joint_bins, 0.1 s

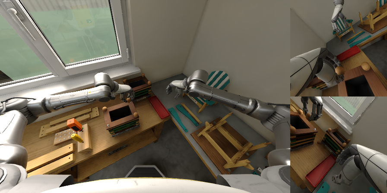R joints 42 60 -52 120 54 -57 26, 609 -200 262, 0 0 -100, 76 65 0, 43, tips 14 21 134, 25 80 135, 7 80 136, -11 81 132. L joints 48 56 -61 125 54 -55 23, 563 117 260, 0 0 -100, -57 82 0, 22, tips 16 -33 134, 25 -71 135, 6 -70 135, -12 -66 131. Torso joints 851. Base. Head 0 49. Camera 134 0 787, 66 0 -75, 0 -100 0

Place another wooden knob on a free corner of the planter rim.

128 128 128 128 128 128 128 106 128 128 128 128 128 128 128 128 128 128 128 128 128 128 128 128 128 128 128 18 128 128 128 128 128 128 128 128 128 128 128 128 128 128 128 128 128 128
